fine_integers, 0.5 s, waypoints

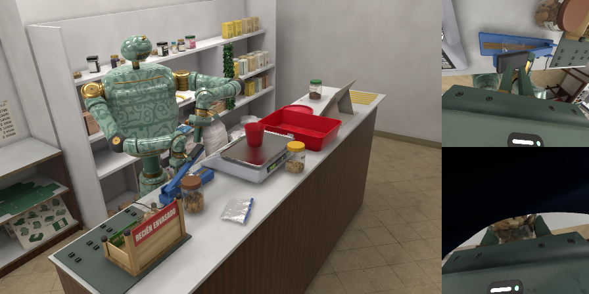R 373 91 32, 1 -1 -100, 49 -87 1, 54. L 416 176 239, 16 -29 -94, 38 -86 33, 12. Base. Camera 1873 -263 942, -84 32 -44, 38 92 -5
37271,9137,3167,30308,7978,55,5423,41650,17629,23870,27492,5921,1371,1236,0,0,0

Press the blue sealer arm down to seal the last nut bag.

37271,9137,3167,30324,7980,207,5388,41110,18936,16870,27492,5925,1364,1236,22,-48,0
